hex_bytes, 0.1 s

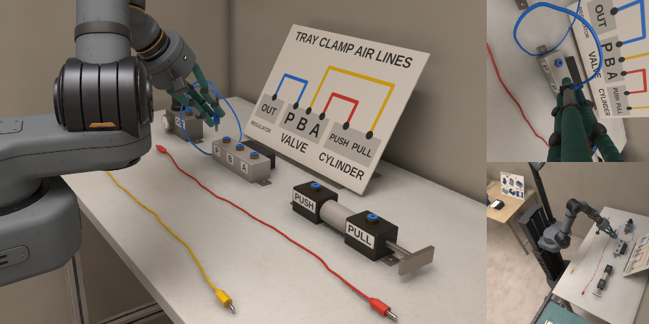R -64 357 1089, 49 77 40, 37 -60 71, 17. Camera 1334, 0 39 92, 100 0 0

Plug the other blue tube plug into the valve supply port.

84D85D88B77C7EC8B0FEF
